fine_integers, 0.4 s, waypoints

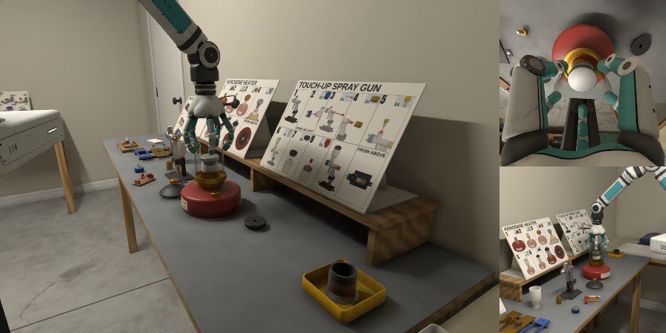R 533 230 195, 0 0 -100, -54 -84 0, 81, tips 0 -49 146, 47 -15 146, 29 39 146, -28 39 146, -46 -15 146. Camera 454 -646 402, 22 93 -30, 97 -23 -1
53344,23042,19481,30123,-8897,-35,8103,0,-4881,14600,4652,-1518,14598,2893,3890,14614,-2826,3913,14597,-4613,-1494,14617

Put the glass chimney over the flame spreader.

53354,23044,19182,30191,-8770,-28,8516,0,-5136,14630,4864,-1543,14608,3034,4086,14615,-2948,4119,14637,-4852,-1542,14642
